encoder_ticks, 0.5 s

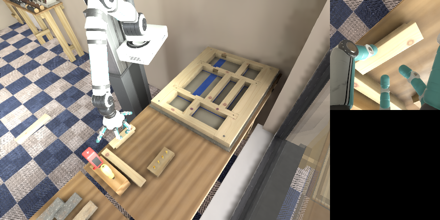R joints 80 39 108 1 33 -60, 149 -499 79, 0 0 -100, 94 -35 0, 53, tips 0 -34 147, 112 -36 129, 20 28 147, -20 28 147, -113 -37 129. Torso joints 732. Base. Camera 663 -887 900, -32 55 -77, 92 37 -11
2958,2493,3274,2054,2427,1365,53,0,-34,147,112,-36,129,20,28,147,-20,28,147,-113,-37,129,732,0,0,2048

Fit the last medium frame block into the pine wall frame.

2956,2492,3277,2054,2424,1366,53,0,-34,147,112,-36,129,20,27,147,-20,27,146,-113,-37,129,732,0,0,2048
